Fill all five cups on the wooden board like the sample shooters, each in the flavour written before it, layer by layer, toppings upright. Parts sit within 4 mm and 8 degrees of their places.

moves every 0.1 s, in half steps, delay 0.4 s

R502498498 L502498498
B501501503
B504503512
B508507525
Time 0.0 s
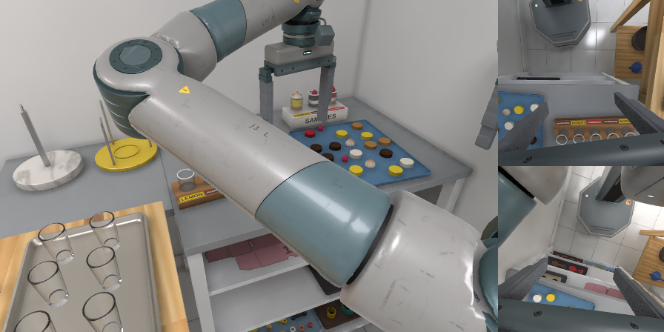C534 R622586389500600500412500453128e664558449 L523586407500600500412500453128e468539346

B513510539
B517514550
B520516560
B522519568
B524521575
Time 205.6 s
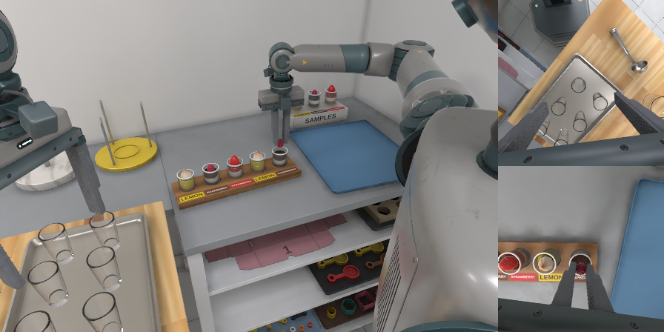C534 R521637479500600500597500525019e606572468 L434586327500600500463500407128e431539245

R500510498
R500510498
R500510498
R500510498
R502512498
R502512498
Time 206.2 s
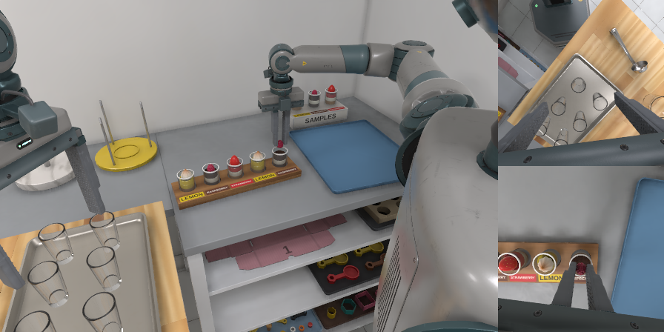C534 R521638479500600500597500525019e606573468 L434586327500600500463500407128e431539245

R502512498
R502510498
R502510498
R500508498
R500506498
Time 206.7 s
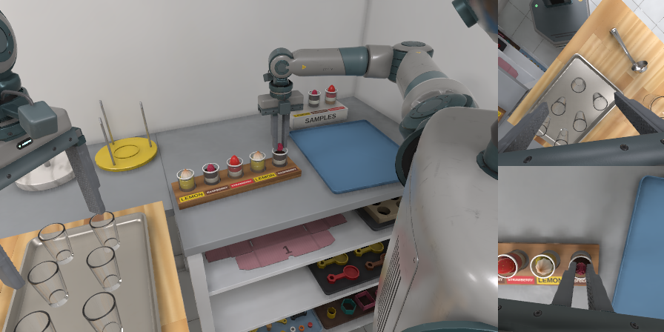C534 R521641479500600500597500525019e606573468 L434586327500600500463500407128e431539245

hold
hold
hold
R501496496500500500513
hold
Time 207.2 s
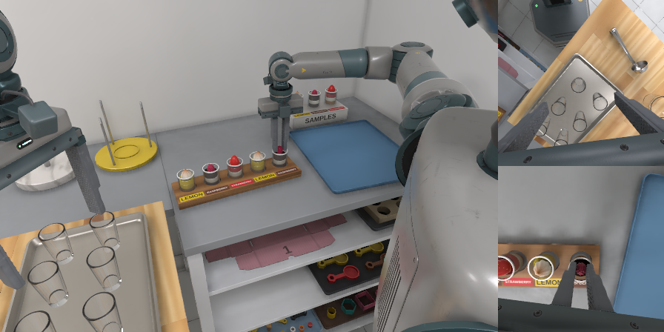C534 R521644479500600500597500525019e606574468 L434586327500600500463500407128e431539245

hold
R502498498
hold
hold
hold
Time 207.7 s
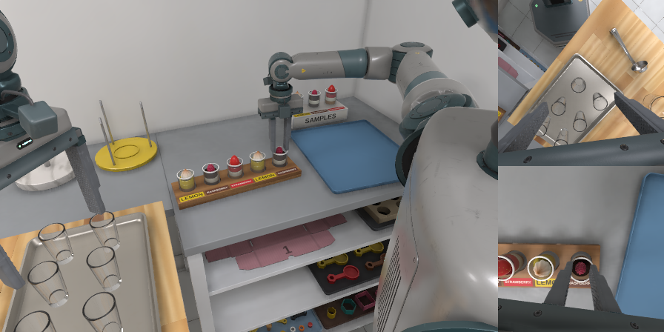C534 R521644479500600500597500525032e606574468 L434586327500600500463500407128e431539245

R501496496500514500500
R503494495500532500500
R503494495500556500500
R503494495500574500500
R501496496500586500500
R500496498500586500500
R500498498500562500500
R500498498500534500500
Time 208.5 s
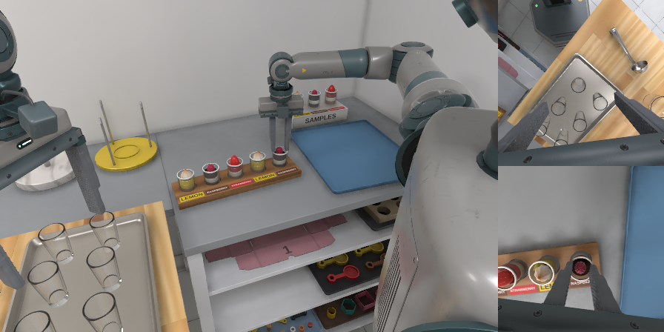C534 R521644479500600500600500505032e606573468 L434586327500600500463500407128e431539245

hold
hold
R502496498
R502496498500500500489
hold
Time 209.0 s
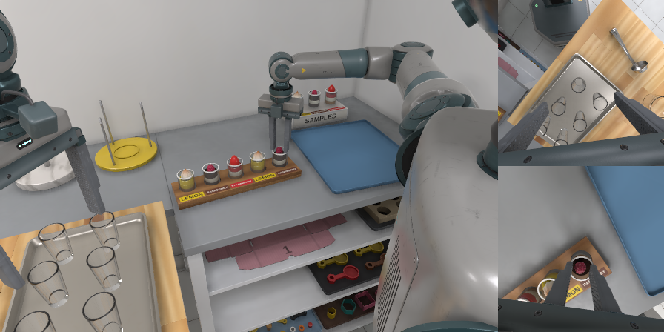C534 R521644479500600500592500460032e606574468 L434586327500600500463500407128e431539245

hold
hold
R502498498500500500511
hold
hold
hold
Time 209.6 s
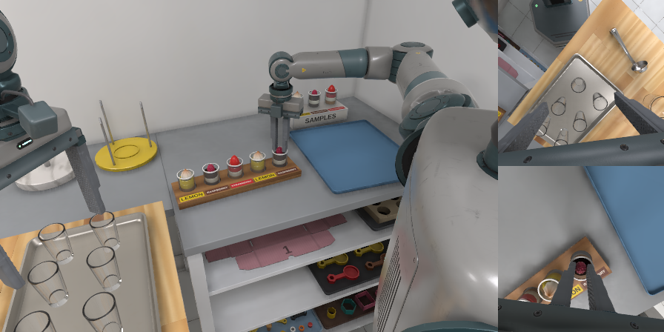C534 R521643479500600500592500460021e606574468 L434586327500600500463500407128e431539245

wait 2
R502482498
R502464498
R500430498
R503402493502500500540
R506380485502500500540
R515372471500500500540
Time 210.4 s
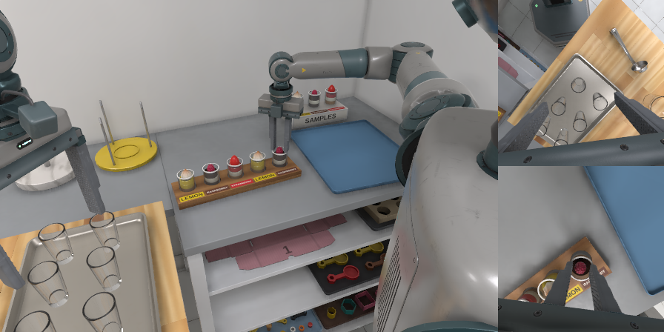C534 R521643479500600499592500460032e606574468 L434586327500600500463500407128e431539245

R527386445500500500540
R540408422500500500540
R546440409500500500526
R544466414
R535484431
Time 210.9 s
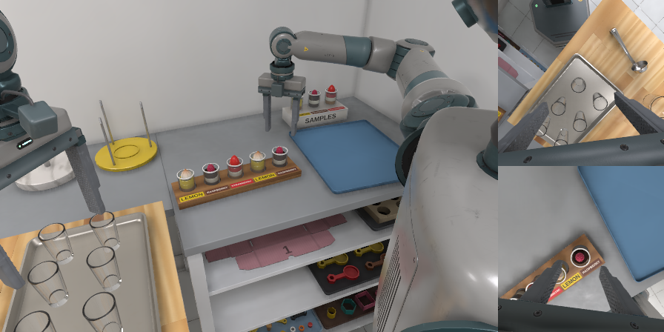C534 R522624477500600500592500460072e606571468 L434586327500600500463500407128e431539245

R522494452
R513498471
R506498487
hold
R502498498500500500500
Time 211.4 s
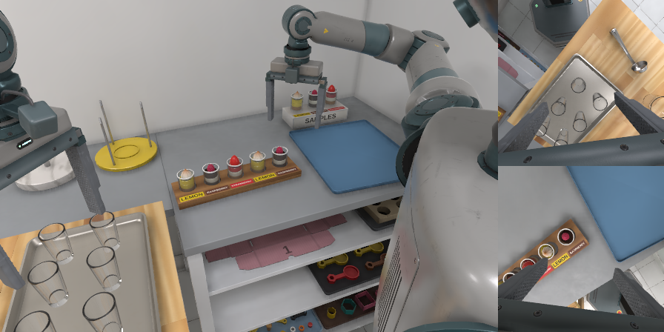C534 R530612461499600501592501460127e612566466 L434586327500600500463500407128e431539245

hold
hold
hold
hold
hold
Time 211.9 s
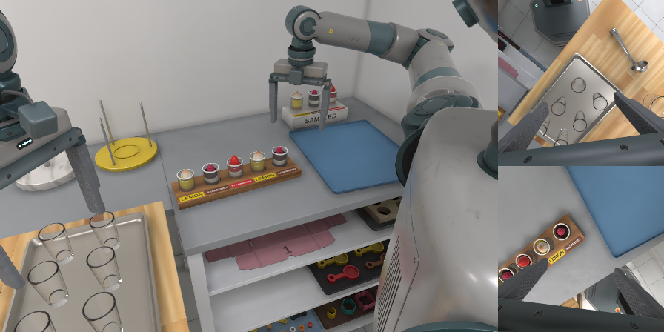C534 R531611458499600500592500460127e614566466 L434586327500600500463500407128e431539245

hold
hold
hold
hold
hold
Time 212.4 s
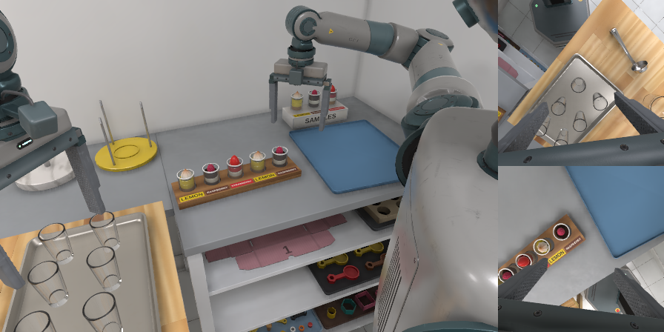C534 R531612458499600500592501460127e614566466 L434586327500600500463500407128e431539245

done
